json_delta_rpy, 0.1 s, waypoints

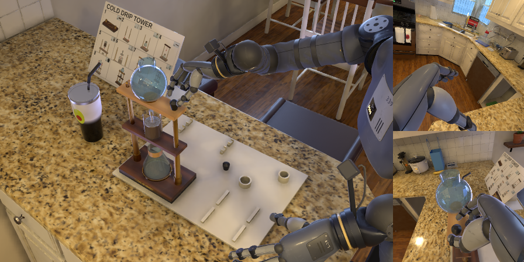R 616 -97 378, 56 38 -73, 56 -83 0, 19, tips 16 23 125, 15 71 126, 6 43 72, -10 41 62, -22 40 56. L 451 368 438, 63 -50 -59, -65 -76 -5, 96, tips 15 12 123, 21 -106 124, 4 -106 125, -13 -107 122, -28 -104 102. Base. Camera 552 806 1110, 1 -73 -69, -100 -1 0

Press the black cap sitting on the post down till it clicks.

{"right": {"position": {"x": 0.3, "y": 0.1, "z": 0.8}, "grip": 0.13, "thumb": {"thumb_x": 0.0, "thumb_y": 6.0, "thumb_z": 0.0}, "index": {"index_x": 0.0, "index_y": -7.0, "index_z": 0.0}, "middle": {"middle_x": 0.0, "middle_y": 0.2, "middle_z": 2.9}, "ring": {"ring_x": 0.0, "ring_y": -0.2, "ring_z": 3.5}, "little": {"little_x": 1.0, "little_y": -1.2, "little_z": 3.3}}, "left": {"position": {"x": 0.2, "y": 0.1, "z": -0.1}}, "base": {"forward": 0.7, "left": -0.1, "turn_left": 0.0}}
